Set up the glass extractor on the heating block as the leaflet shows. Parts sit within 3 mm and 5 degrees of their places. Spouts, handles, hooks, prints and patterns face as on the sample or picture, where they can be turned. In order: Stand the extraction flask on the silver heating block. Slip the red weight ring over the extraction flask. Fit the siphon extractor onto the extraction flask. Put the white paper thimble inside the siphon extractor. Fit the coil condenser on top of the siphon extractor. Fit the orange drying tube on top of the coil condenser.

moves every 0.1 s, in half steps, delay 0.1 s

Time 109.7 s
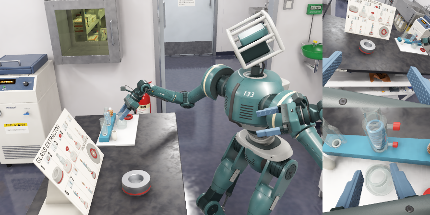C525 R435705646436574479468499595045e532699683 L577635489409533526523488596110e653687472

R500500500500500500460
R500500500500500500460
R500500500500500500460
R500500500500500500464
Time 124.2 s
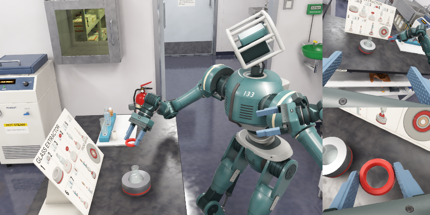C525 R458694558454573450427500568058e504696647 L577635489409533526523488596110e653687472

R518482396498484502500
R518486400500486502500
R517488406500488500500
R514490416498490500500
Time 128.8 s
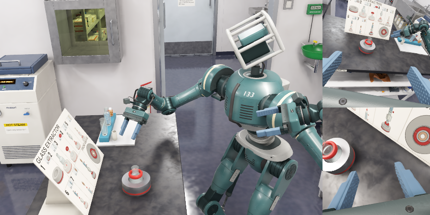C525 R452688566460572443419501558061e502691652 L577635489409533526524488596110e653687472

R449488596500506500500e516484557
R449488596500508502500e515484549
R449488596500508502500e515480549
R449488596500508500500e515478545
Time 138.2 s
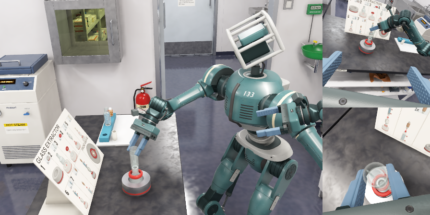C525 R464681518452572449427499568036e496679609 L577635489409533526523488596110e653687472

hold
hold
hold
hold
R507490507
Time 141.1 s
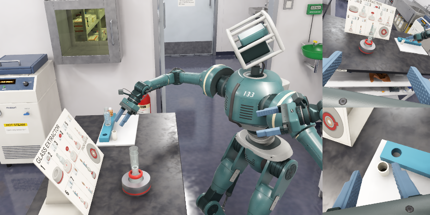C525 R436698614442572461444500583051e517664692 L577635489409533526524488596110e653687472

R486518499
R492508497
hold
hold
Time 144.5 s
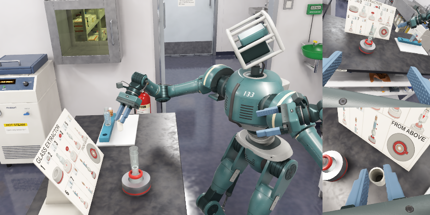C525 R446672569457572446421499562025e494675654 L577635489409533526523488596110e653687472

R536468404500486500500
R536470402500486500500
R536472404500484500500
R535474408500486500500
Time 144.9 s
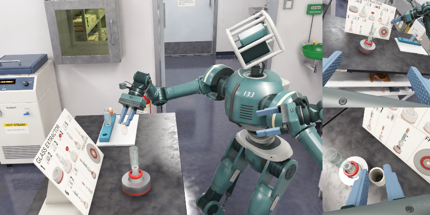C525 R454665547464572441415500552025e490671636 L577635489409533526523488596110e653687472

R533476412500488500500
R532482420498488500500
R527488431498488500500
R522496443500488500500
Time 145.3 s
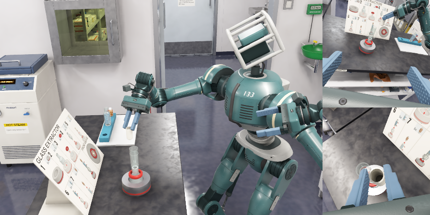C525 R461660528470572438410500543025e490666619 L577635489409533526523488596110e653687472

R518502456500488500500
R511510473
R505512487
R500510496
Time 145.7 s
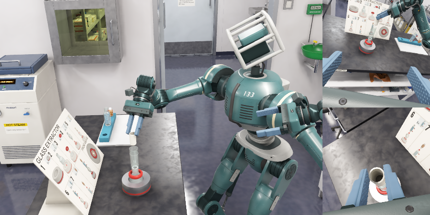C525 R465660518475572436407500536025e491664612 L577635489409533526523488596110e653687472

R500504500
hold
hold
R498508500498498500500
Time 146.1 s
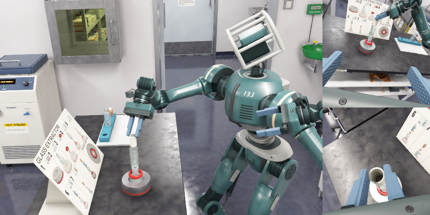C525 R465661517475572436407500537025e491665612 L577635489409533526523488596110e653687472

R498518500e502516504
R498530502e505524506
R500536500e505526508
R500540500
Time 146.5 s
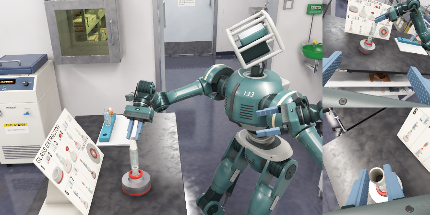C525 R465666518475572435407500536025e492668613 L577635489409533526523488596110e653687472

R500536500
R500526500
R500518500
R500510500
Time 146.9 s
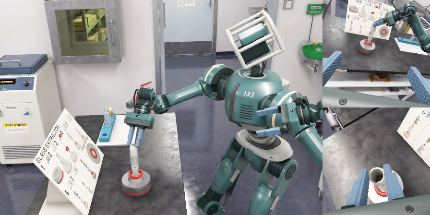C525 R465673518475572435407500536025e492673615 L577635489409533526523488596110e653687472

hold
hold
hold
R500500500500500500520
hold
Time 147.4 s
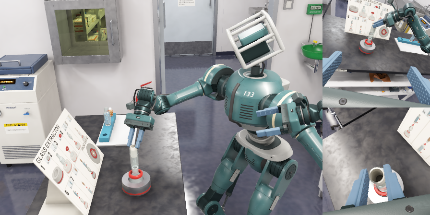C525 R465674518475572435407500536025e493673615 L577635489409533526523488596110e653687472

hold
hold
hold
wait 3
R503490510
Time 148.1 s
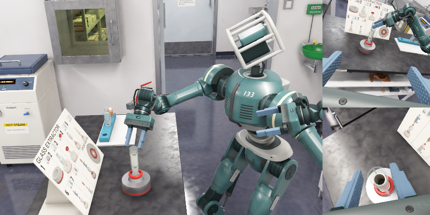C525 R465674518475572435407500536045e493673615 L577635489409533526523488596110e653687472

R506480519
R509468531
R510462543500500500505
R499470564500504500500
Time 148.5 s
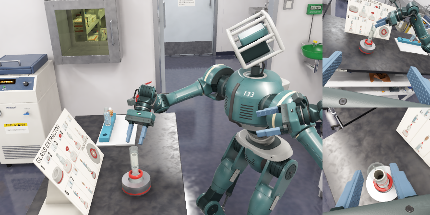C525 R466670522475572435407500536045e492672618 L577635489409533526524488596110e653687472

R484482584500508500500
R474496597500510498500
R468506602500510498500
R464512602500512500500e510516583
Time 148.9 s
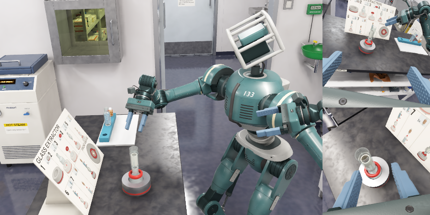C525 R464665539472571436409500541050e490672631 L577635489409533526524488596110e653687472

R462512602500512500500
R462512602500512500500
R460512603500512500500
R462512602500512500500
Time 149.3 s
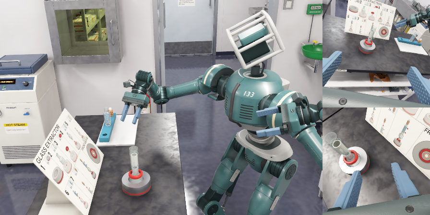C525 R456668562466571438413500549050e494675651 L577635489409533526524488596110e653687472

R462512602500512500500
R462512602502512500500
R462512602502512500500
R462512602500512500500e543484572
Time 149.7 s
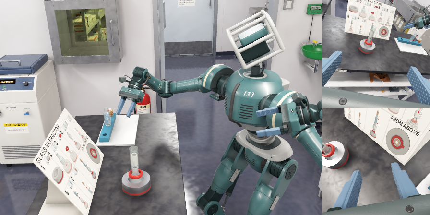C525 R448670584460571442417500556050e501673669 L577635489409533526524488596110e653687472

R462512602500512500500e545480568
R462514602500512500500e545470564
R460514605500512500500e546464560
R460512605500512500500e546458554
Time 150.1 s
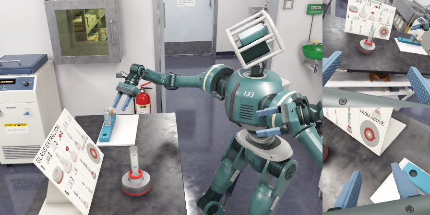C525 R440673607455571446423500563050e510668684 L577635489409533526524488596110e653687472

R462510600500512502500e540466542
R464512596500512502500e526500521
R465516592500510500500
R464522582500510500500
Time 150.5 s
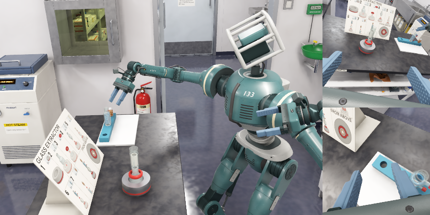C525 R431674629450570450428499570050e519663693 L577635489409533526524488596110e653687472

R465522568500510500500
R469526547502508500500
R473526529502506500500
R479524512500504500500
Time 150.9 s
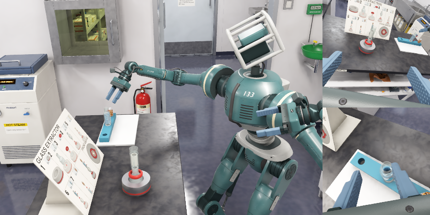C525 R424679644447570453433499574050e520667693 L577635489409533526524488596110e653687472

R486518501
R494510497
hold
hold
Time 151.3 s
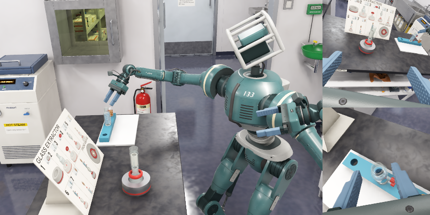C525 R421683645446570454434499575050e519667692 L577635489409533526523488596110e653687472

hold
R496508496500500500490
R491518493
R487528489
R485532487
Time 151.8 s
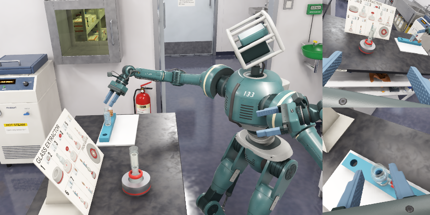C525 R420685644446570454434499575040e518667692 L577635489409533526523488596110e653687472

R487528489500502500500
R489520493
R496510496
R498504498
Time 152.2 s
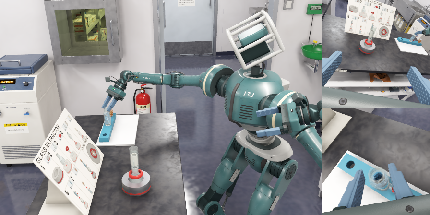C525 R417691642445570454435499576040e516670689 L577635489409533526523488596110e653687472

hold
R500500500500500500460
hold
hold
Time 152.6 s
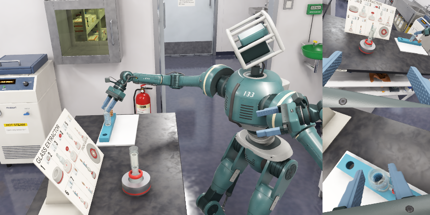C525 R417691642446570454435499576038e516670689 L577635489409533526523488596110e653687472

hold
hold
hold
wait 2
R500486500
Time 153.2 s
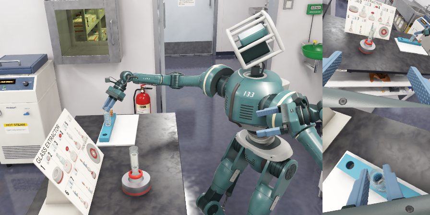C525 R417691642446570454435499576024e516670689 L577635489409533526523488596110e653687472

R500472500
R502454500
R504444496
R510436477
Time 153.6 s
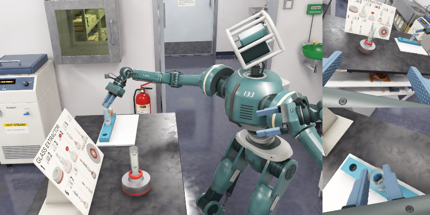C525 R417684642445570454435499576024e515668689 L577635489409533526523488596110e653687472

R515434454
R524436435
R530436423
R534440414
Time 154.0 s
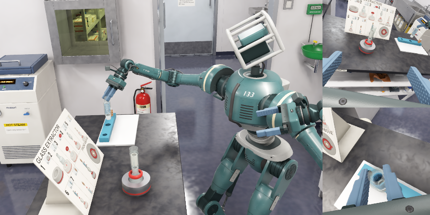C525 R421670631445570455435499576024e512665686 L577635489409533526523488596110e653687472

R535446410
R535452408
R535456406
R536462404
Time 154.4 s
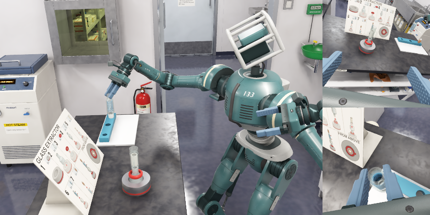C525 R428659612445570454435499576024e504666677 L577635489409533526523488596110e653687472

R538468404500498500500
R538470404
R538472402
R538476400
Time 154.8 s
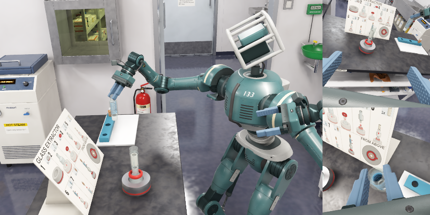C525 R437652590446570454435500576024e495665663 L577635489409533526523488596110e653687472

R538478400
R538478402
R538480402e483488413
R538482400
